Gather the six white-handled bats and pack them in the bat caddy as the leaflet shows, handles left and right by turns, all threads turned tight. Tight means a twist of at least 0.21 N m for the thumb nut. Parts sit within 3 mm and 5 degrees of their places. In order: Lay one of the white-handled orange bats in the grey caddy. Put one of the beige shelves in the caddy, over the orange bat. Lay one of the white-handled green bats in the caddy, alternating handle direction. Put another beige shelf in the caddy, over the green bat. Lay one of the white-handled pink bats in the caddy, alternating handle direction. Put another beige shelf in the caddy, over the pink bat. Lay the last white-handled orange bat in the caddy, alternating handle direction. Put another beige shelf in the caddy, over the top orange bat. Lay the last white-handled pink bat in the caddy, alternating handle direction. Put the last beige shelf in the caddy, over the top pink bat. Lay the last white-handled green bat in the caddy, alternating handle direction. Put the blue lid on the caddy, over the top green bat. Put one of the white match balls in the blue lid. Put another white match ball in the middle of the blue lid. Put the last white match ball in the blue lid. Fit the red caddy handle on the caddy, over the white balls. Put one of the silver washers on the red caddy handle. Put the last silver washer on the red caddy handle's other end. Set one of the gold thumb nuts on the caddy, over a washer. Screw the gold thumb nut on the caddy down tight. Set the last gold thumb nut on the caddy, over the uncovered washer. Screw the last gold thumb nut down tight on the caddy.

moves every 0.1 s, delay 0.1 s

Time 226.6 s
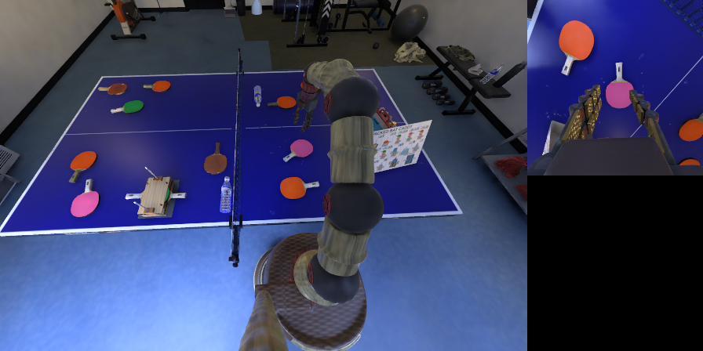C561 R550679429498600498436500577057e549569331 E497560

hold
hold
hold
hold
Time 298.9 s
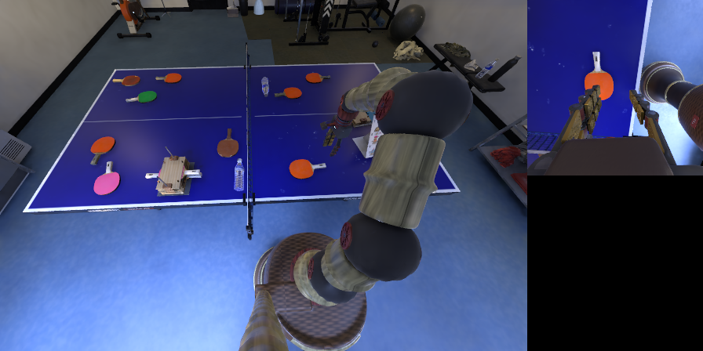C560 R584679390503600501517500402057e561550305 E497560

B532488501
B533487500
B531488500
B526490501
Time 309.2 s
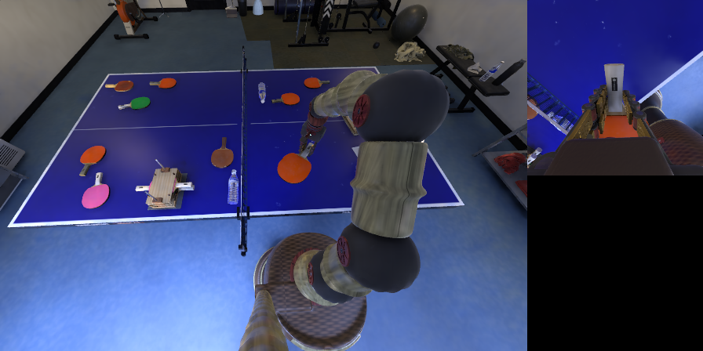C560 R551682386502600502584500445029e548548301 E497560

R461497493499471501500
R461497493499471501500
R461496494500471501500
R461496494500471501500
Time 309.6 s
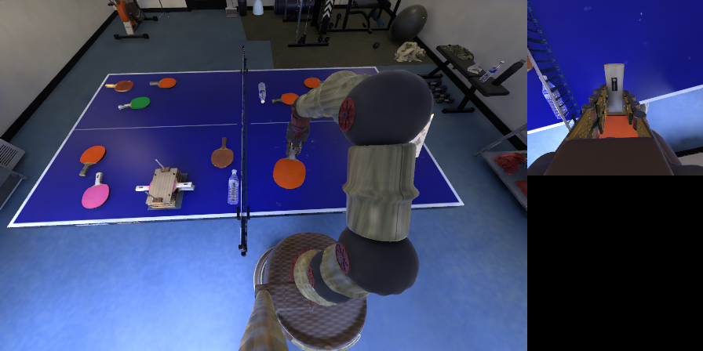C560 R534681383501600502599499486029e542547299 E497560

R461496493499471501500
R461496494499471501500
R461496494499471501500
R462496494499471501500
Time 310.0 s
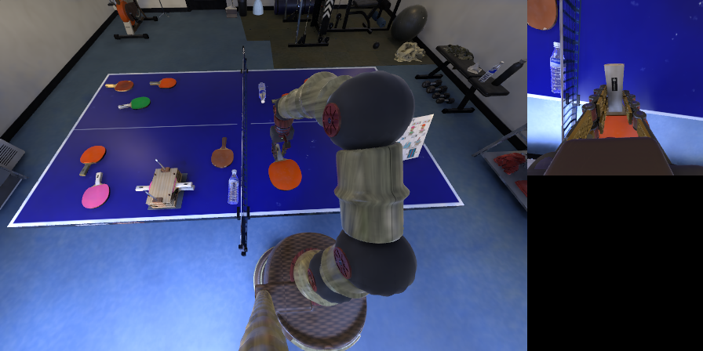C560 R517680381500600502595499530029e536547298 E497560

R462496494499471501500
R461496494499471501500
R462496494500472500500
R463496494500473500500
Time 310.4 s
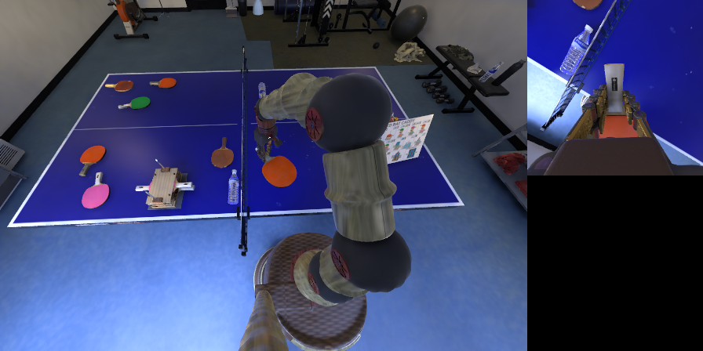C560 R499680379499600500573500569029e529548298 E497560

R465496494500474500500
R468497494499476501500
R472497495499478501500
R475496496500480500500
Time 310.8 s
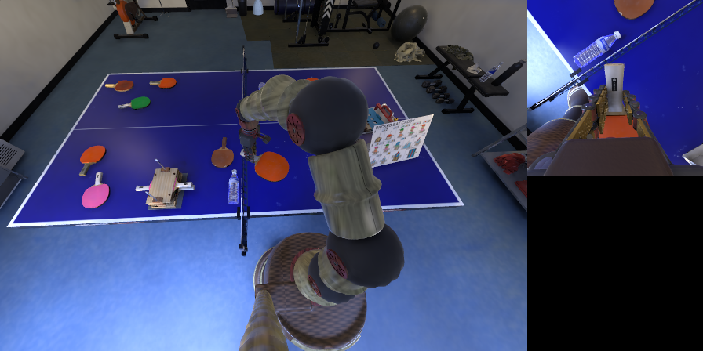C560 R484679377500600500541500591029e523549299 E497560

R477497496500482500500
R479497496500484500500
R483497496500487500500
R486497496500489500500
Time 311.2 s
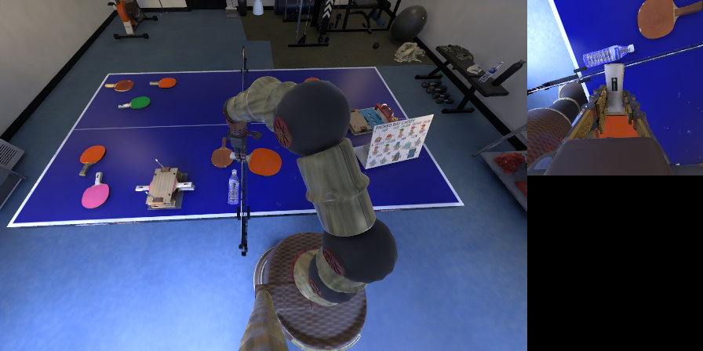C560 R473679376500600500514500599029e519550299 E497560

R489497497500490500500
R491497498500492500500
R494497498500495500500
R496497498500497499500
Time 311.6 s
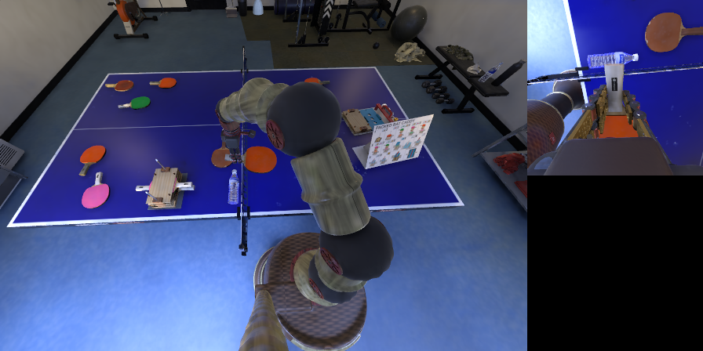C560 R468678375499600500499500600029e516551300 E497560

hold
hold
hold
hold
hold
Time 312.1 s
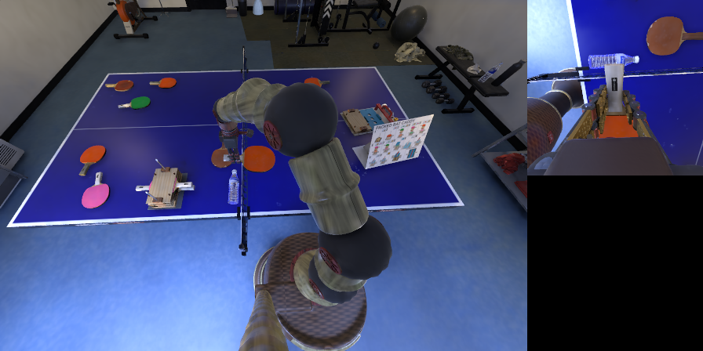C560 R466678374500600500496500600029e515551300 E497560

R503498499
hold
hold
hold
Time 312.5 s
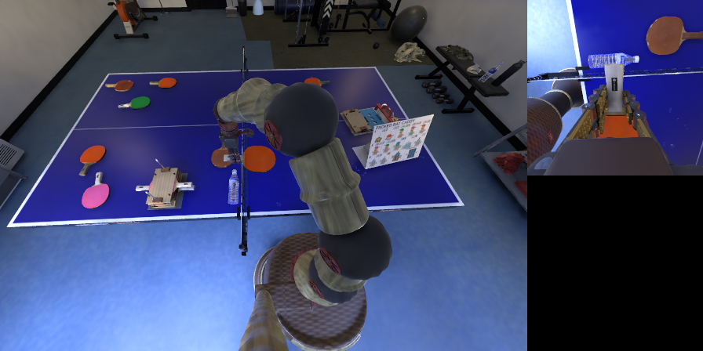C560 R467678374500600500496500600029e515551300 E497560

B496501500
B486505501
B472511501
B461515501
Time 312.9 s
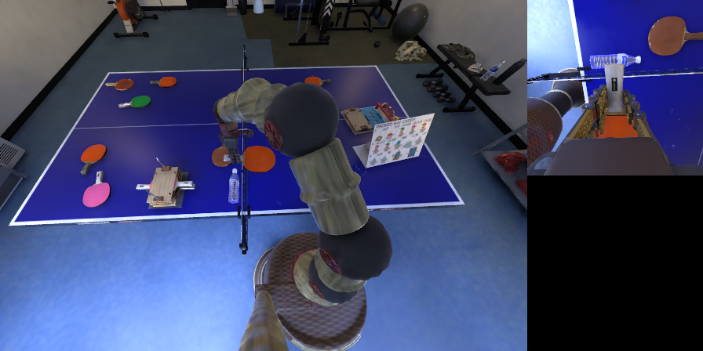C561 R466679373500600499496501600029e515551298 E497560

B456517502
B457516502
B464514501
R504500505 B477509501
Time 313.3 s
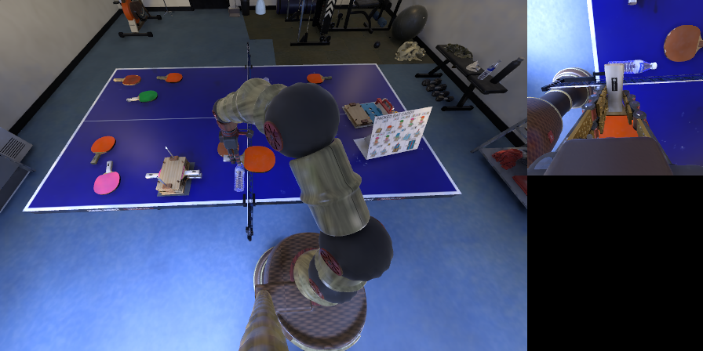C560 R467677375500600500496500600029e517551303 E497560

B491505501
B498506500
B498513500
B497522500
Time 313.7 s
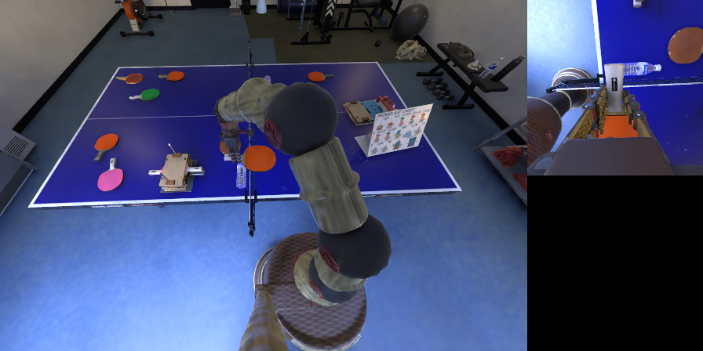C561 R467678375500600499496501600029e515552300 E497560

B495530500
B494537499
B494543499
B493547500
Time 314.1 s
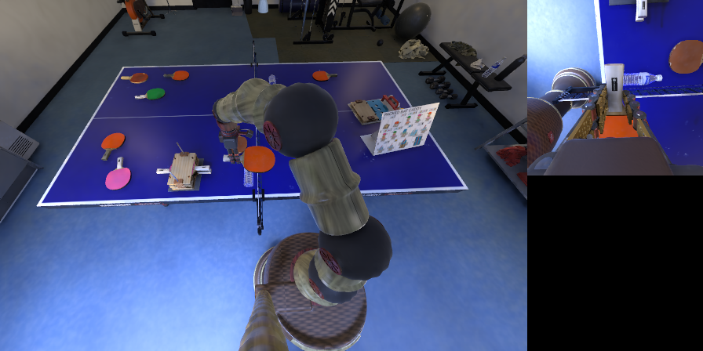C560 R466678374500600500496500600029e517551300 E497560

B492549500
B492551500
B492551500
B492549500
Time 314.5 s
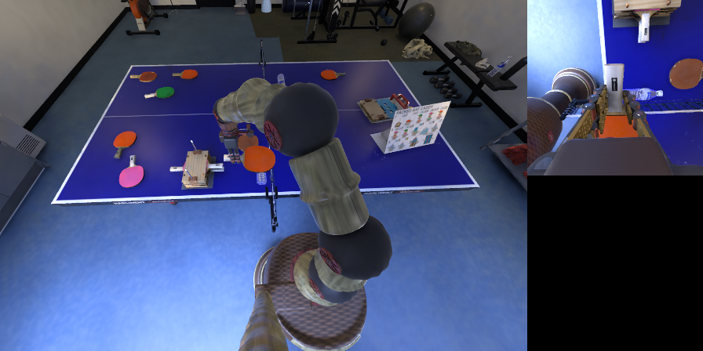C561 R466678374500600500496500600029e518551300 E497560

B493545500
B493540500
B494533500
B496526500
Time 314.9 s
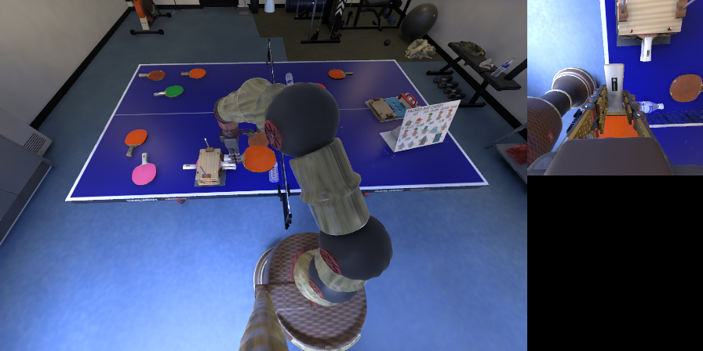C560 R468678374500600500496500600029e519551300 E497560

B498518500
B499510500
B500506500
B502511500
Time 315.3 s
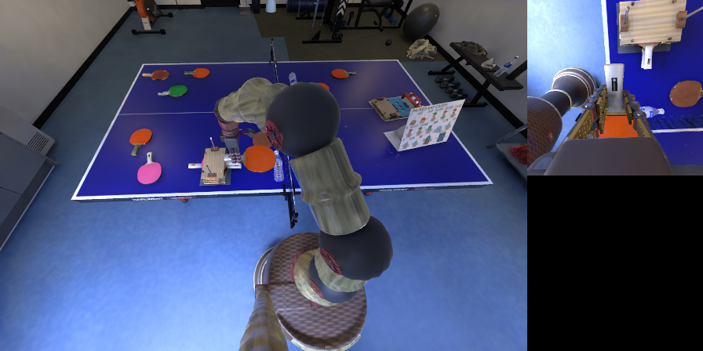C560 R468678375500600500496500600029e517551300 E497560

B504522500
B505534500
B507544500
B508551500
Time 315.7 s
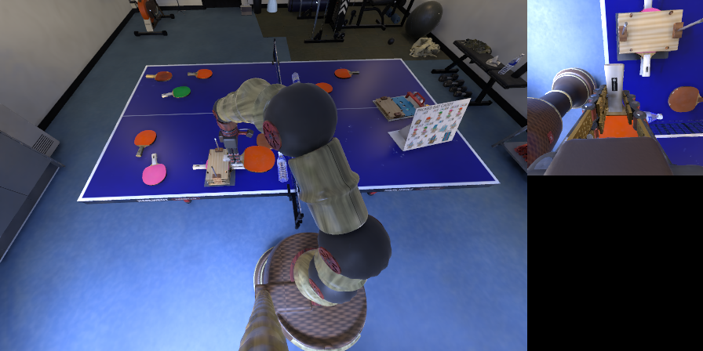C560 R465678374500600500496500600029e515552300 E497560

B509556500
B509558500
B509559500
B509557500
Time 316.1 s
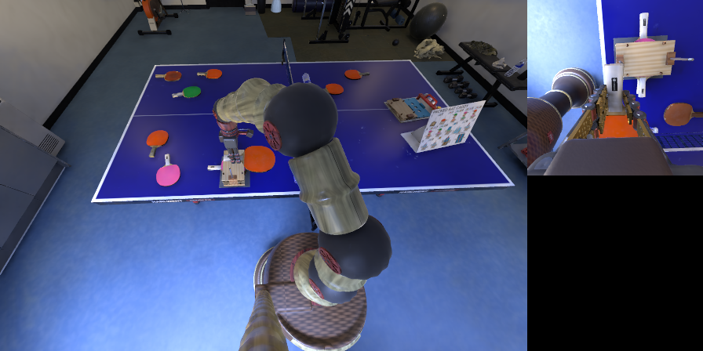C560 R467678374500600500496500600029e519551299 E497560

B508551500
B507544500
B506535501
B504525501
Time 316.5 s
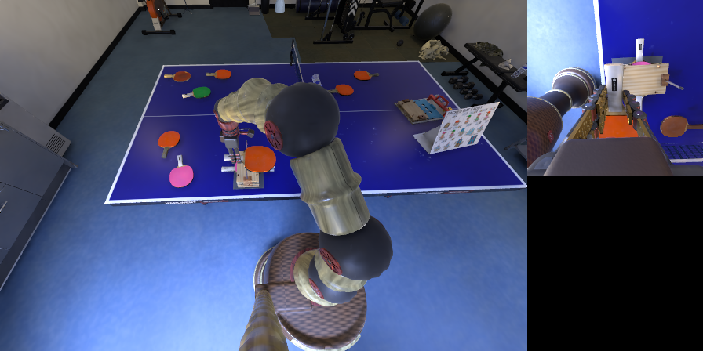C560 R468678374500600500496500600029e519551299 E497560

B502513500
B503505500
B509503500
B517506500
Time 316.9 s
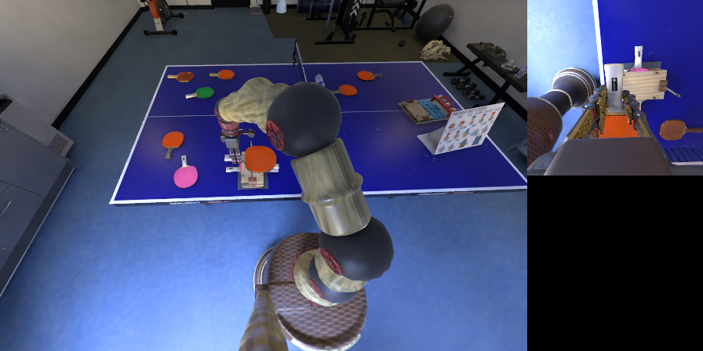C560 R468678375500600500496500600029e517551299 E497560

B525509500
B530512500
B533513500
B533513500
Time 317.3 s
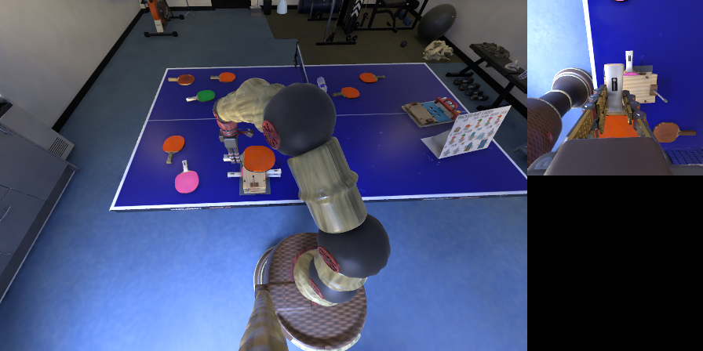C560 R466679375500600499496501600029e516552299 E497560

B530511500
B525509500
B518507500
B509504500
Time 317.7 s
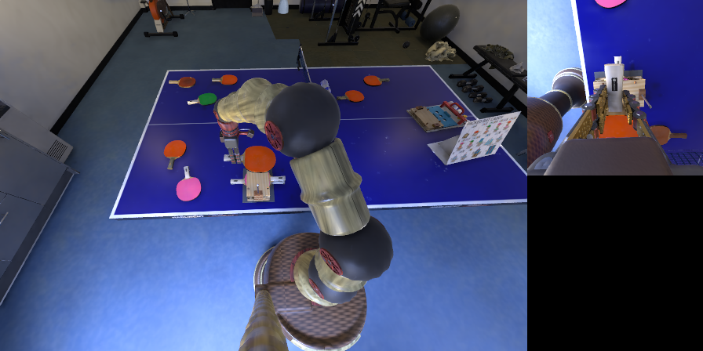C561 R467678374500600499496501600029e516551297 E497560

hold
hold
hold
hold
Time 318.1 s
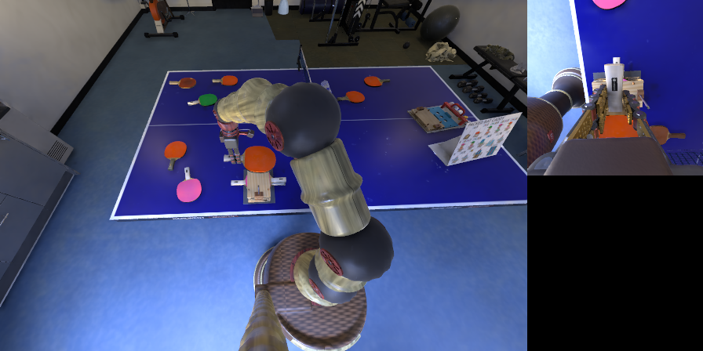C560 R467678374500600500496500600029e516551299 E497560

hold
hold
hold
hold
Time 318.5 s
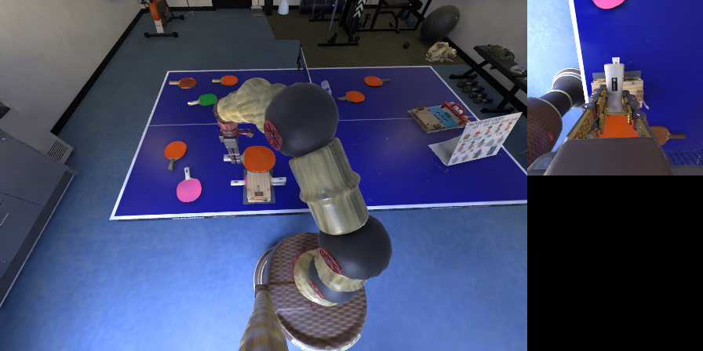C561 R467678374500600499496501600029e515551299 E497560

R501501499
R500506500500500499500
R499512500500500498500
R499516500
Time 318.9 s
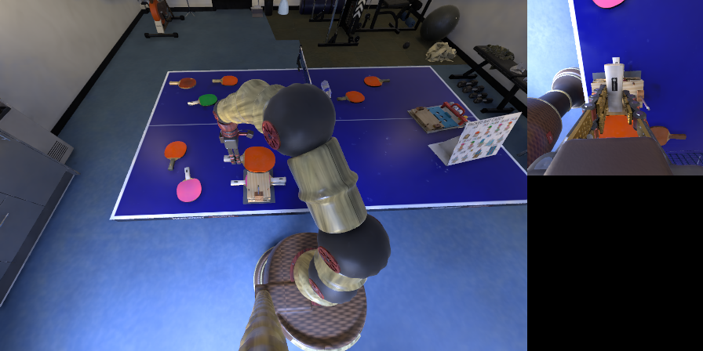C560 R466680375501600499496501600029e515552301 E497560

R498522500501499497500
R498527500501499496500
R498534500
R498538501501500498500
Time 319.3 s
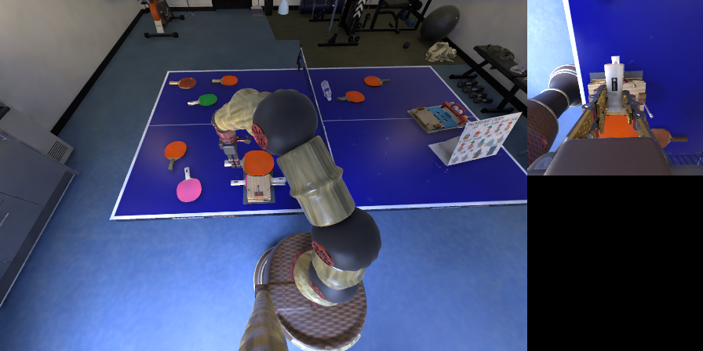C560 R465692375505600500495500600029e510557305 E497560

R500540500501500498500
R501540499
R501540499
R501539499
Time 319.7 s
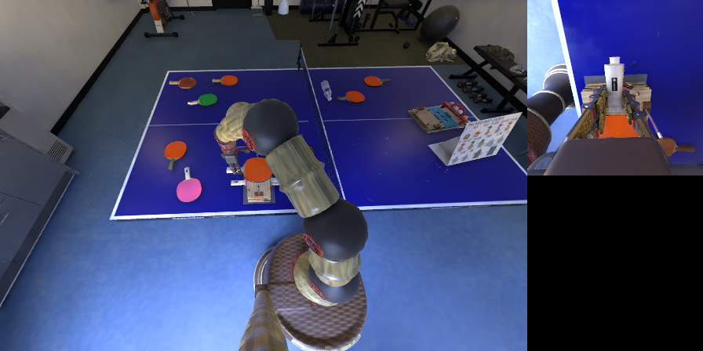C560 R465710375507600500495500600029e505567311 E497560

R501534499
R501528499
R502522498
R502518498
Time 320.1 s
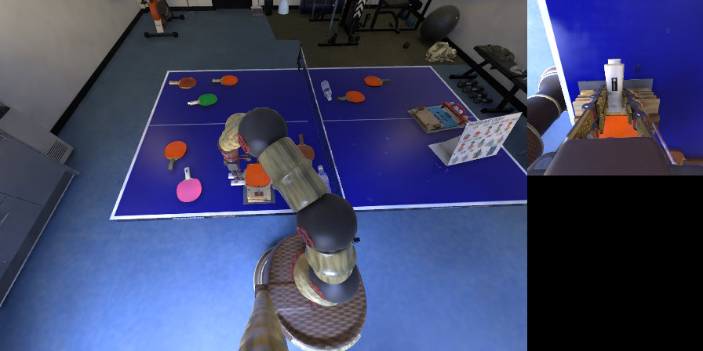C561 R465725375507600500495500600029e501576317 E497560

R501511499
R501507499
R501502499
hold
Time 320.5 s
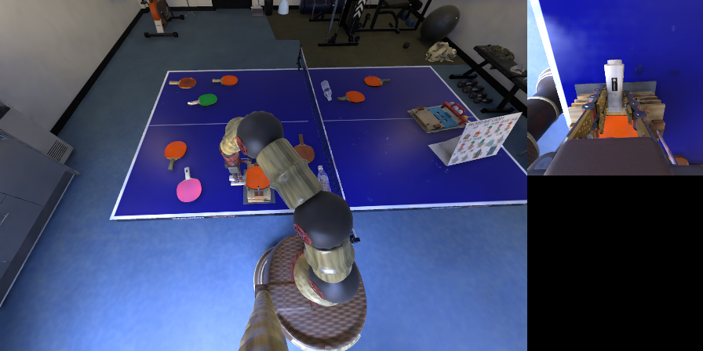C561 R465731375507600500495500600029e499580319 E497560

hold
hold
R501500500
R501504501500499499500
R501506500
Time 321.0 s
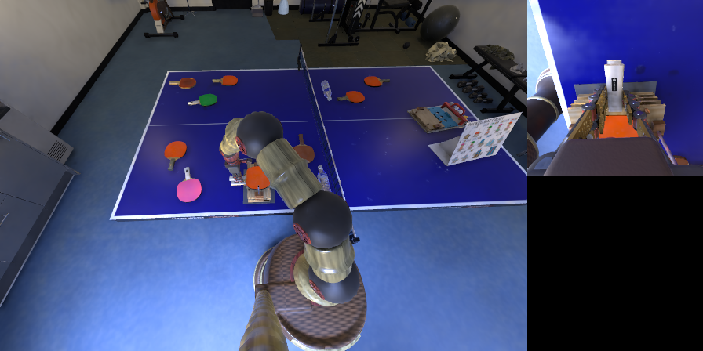C560 R465732376507600500495500600029e499581319 E497560

R501507500
R501506499
R501504499
R501502499
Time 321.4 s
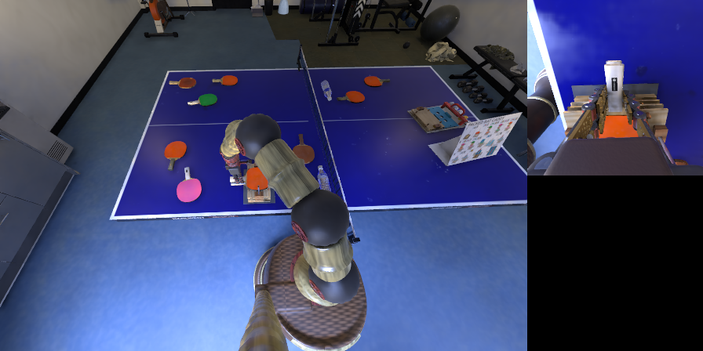C561 R465736376507600500494500600029e498584321 E497560

R501502499
hold
hold
hold
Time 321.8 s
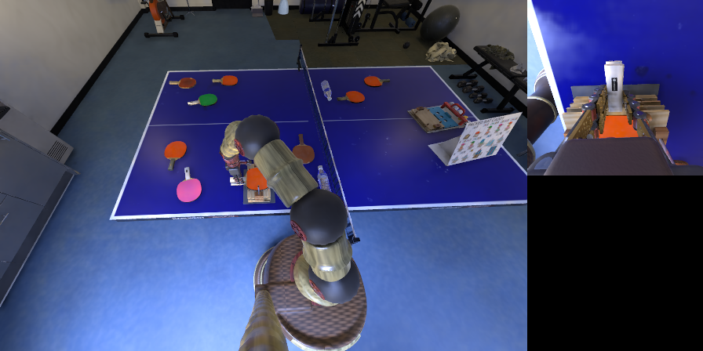C561 R465737376508600500494501600029e498585321 E497560

R501499499501500501517
hold
hold
hold
hold
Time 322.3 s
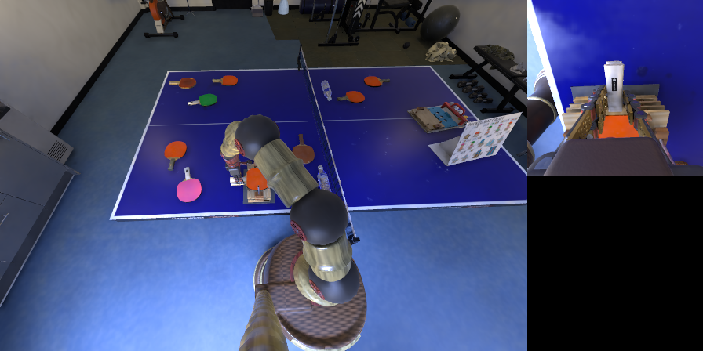C560 R465737376507600500494500600034e498585321 E497560

hold
R501497499
R501492499
R500485499
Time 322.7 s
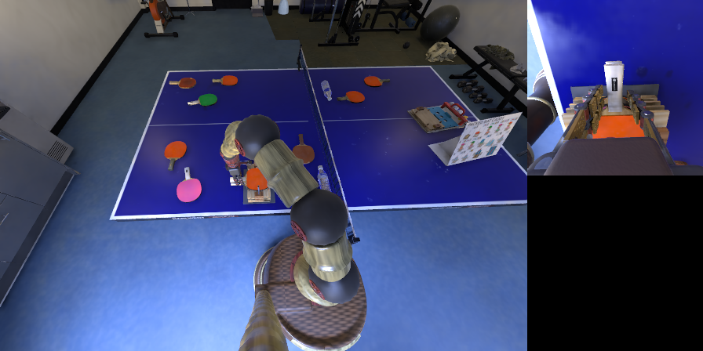C560 R465737376507600501494500600046e498585321 E497560

R500477499
R500470499
R500461499
R500453499
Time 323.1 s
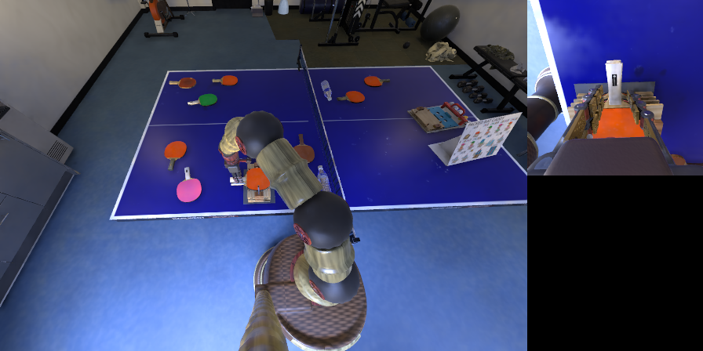C561 R464728376507600501494500600046e500579318 E497560

R501447499
R501445499
R501444500499501500500
R503445500499502500522
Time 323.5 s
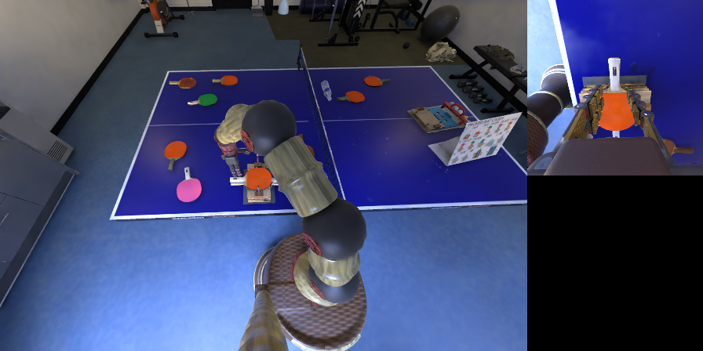C560 R464707376507600501494499600046e505566311 E497560

R507450502499506499500
R512457505499511499500
R518470509499518499500
R523482512499524498500
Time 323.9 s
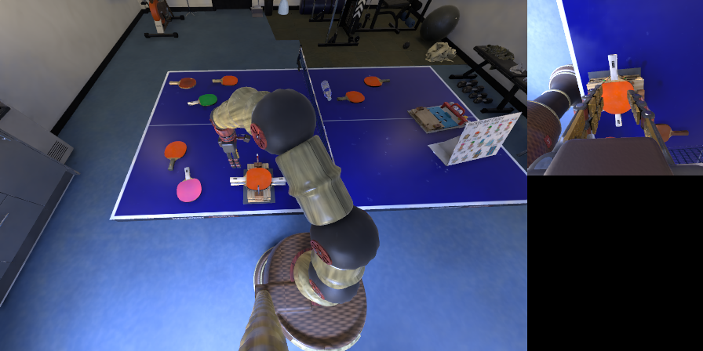C560 R466686377507600500503500600051e511557305 E497560

R526493514499527498500
R528497515499529498500
R530497515499530498500
R530497514500530498500
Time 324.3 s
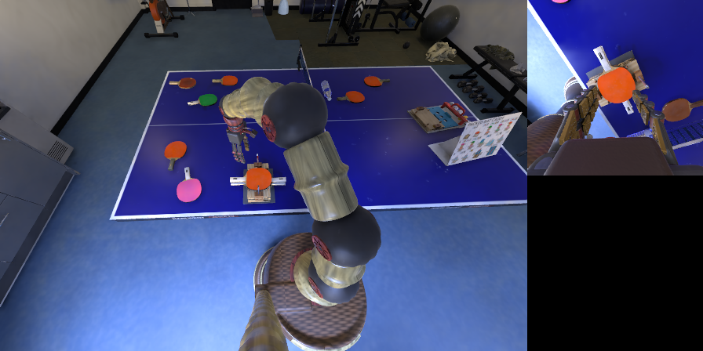C560 R477682383509600495541501591068e515557308 E497560

R529498513500530499500
R529497514499530499500
R529497515499530499500
R529498515499529499500
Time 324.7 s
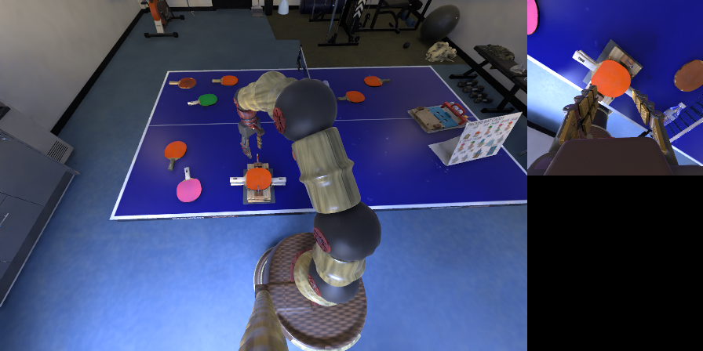C560 R489682390507599491577501564068e520558313 E497560

R529498515499529499500
R529497515498530499500
R529497514498530499500
R529498514499529499500
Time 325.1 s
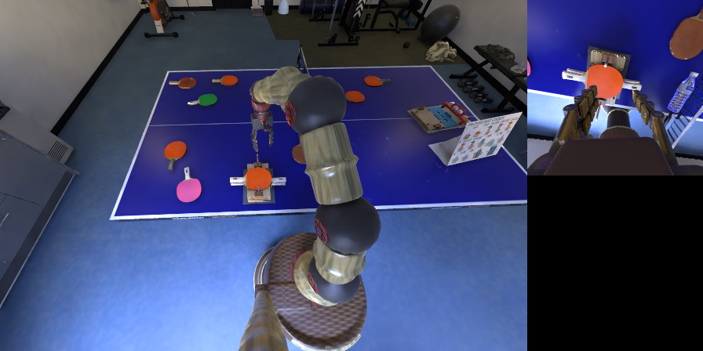C561 R501681397503599486597501524068e526560318 E497560

R528497515499529500500
R528497515499530500500
R529497515499530500500
R529498514499529501500
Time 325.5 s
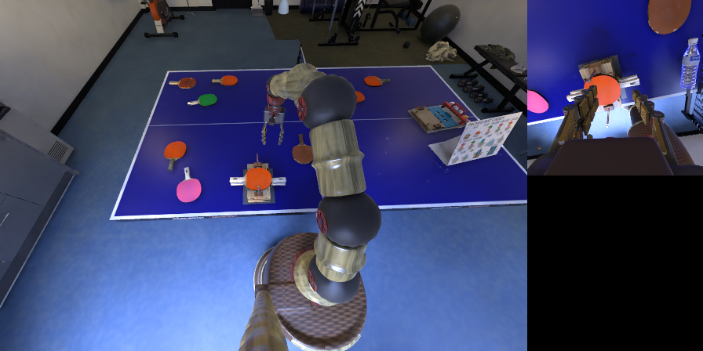C561 R512681404496599483598500479068e533563323 E497560

R529498515499529501500
R529497515499530501500
R528497515499530501500
R528498515499530501500
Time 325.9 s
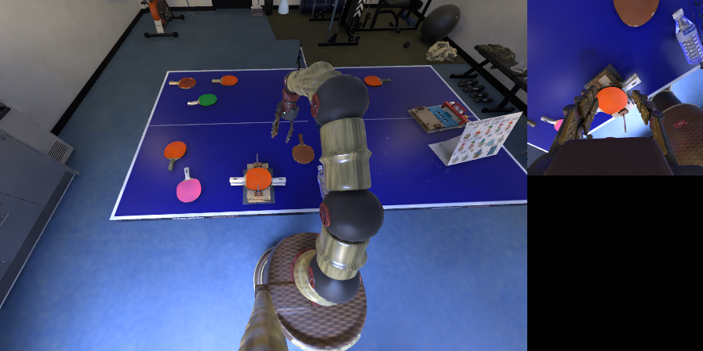C561 R524681411488598485579500438068e541565326 E497560

R528498515499530501500
R529497515500529501500
R529497515500529501500
R529498515500530502500
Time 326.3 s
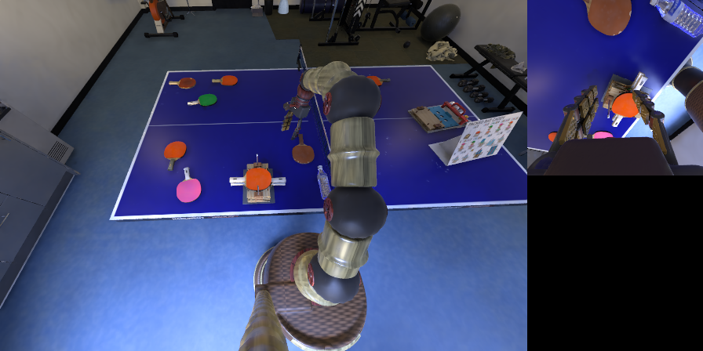C561 R536680418481598490544500410068e548566328 E497560

R529498515500530502500
R528497515500530501500
R528497515501529501500
R528497516501529501500
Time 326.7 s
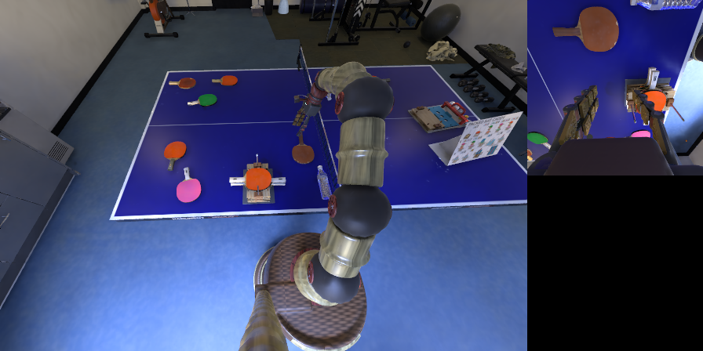C561 R548680425476597499500499400068e555568329 E497560

R528497515501530501500
R528497515501530501500
R528498515501530501500
R528498516502530501500
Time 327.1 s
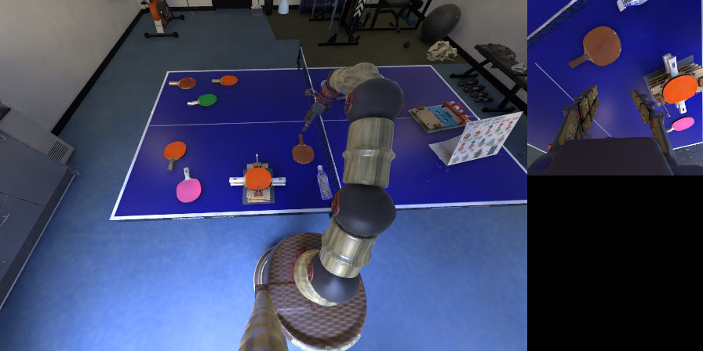C561 R560680432476597511456499410068e561568329 E497560

R528498515502530501500
R528497515502529501500
R527497514502529500500
R526497514502528500500
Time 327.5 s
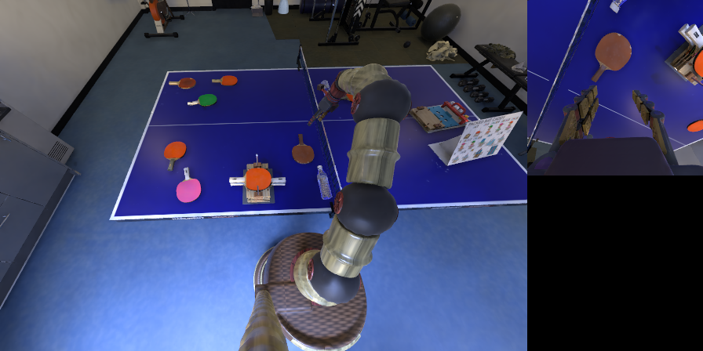C561 R572679440482596522421499438068e565569329 E497560

R521497512502523500500
R517498509501518500500
R511497506501513500500
R507497502501508499500
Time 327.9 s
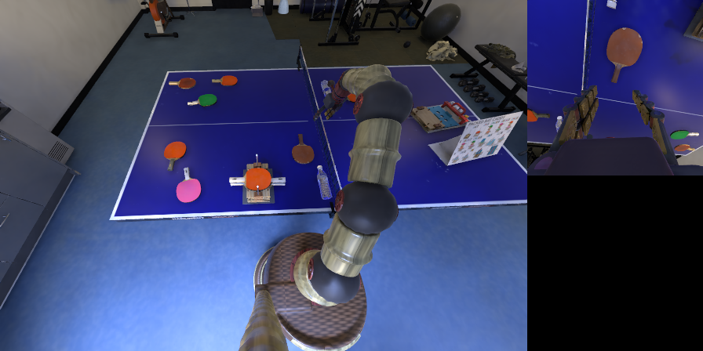C561 R582679445490595528405499470068e567571330 E497560

R503498500501504499500
hold
hold
hold
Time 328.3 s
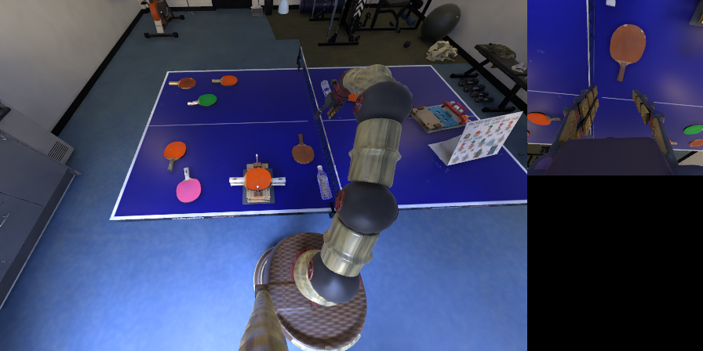C561 R584679446493595530403500477068e567571331 E497560

hold
R498498498
R497498498
hold
R498498499
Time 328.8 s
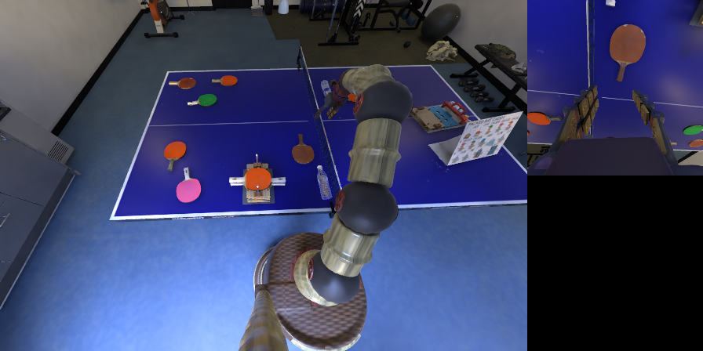C561 R584679446493595530403500477068e566570330 E497560

hold
hold
B498499500
B487496499
B473491499
